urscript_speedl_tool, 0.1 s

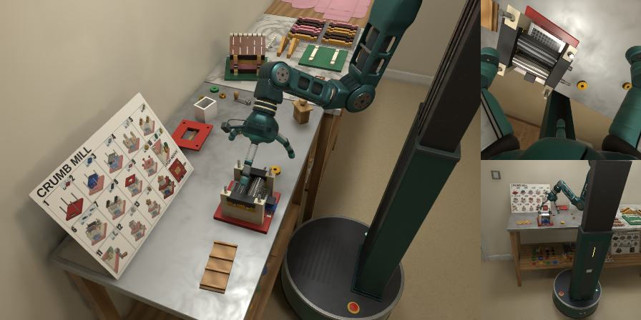R 39 696 731, -9 100 -1, 33 4 94, 148, tips 0 -101 141, 90 52 140, -91 53 140. Base. Camera 1700, 0 69 72, 100 0 0

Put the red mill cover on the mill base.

speedl(in_tool([0.000, 0.000, 0.000, 0.00, 0.00, 0.00]), a=5)
rq_move(0)
set_thumb([0.000, 0.000, 0.000])
set_index([0.000, 0.000, 0.000])
set_middle([0.000, 0.000, 0.000])
set_base([0.000, 0.000, 0.00])
